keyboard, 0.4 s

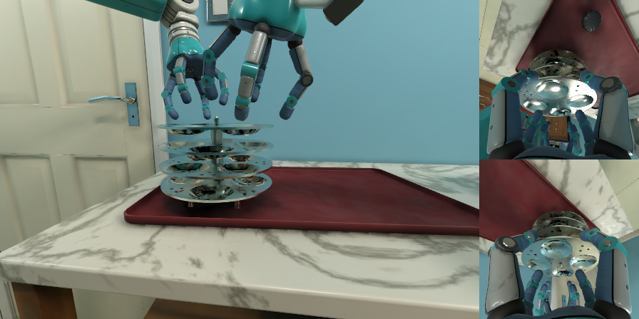R 12 -22 281, -21 93 30, -96 -26 12, 83, tips 0 -49 123, 49 0 123, 0 48 123, -48 0 123. L -79 -21 409, 22 93 -30, 19 27 94, 84, tips 0 49 123, 48 0 123, 0 -49 123, -48 0 123. Base. Head 22 11. Camera 141, 0 20 98, 100 0 0

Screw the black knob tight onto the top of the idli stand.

R> d4 r1 s1 x1 middle 0 -1 0 ring 1 0 0 L> w3 q1 j1 x2 thumb 0 -2 0 index -2 0 0 middle 0 2 0 ring 2 0 0
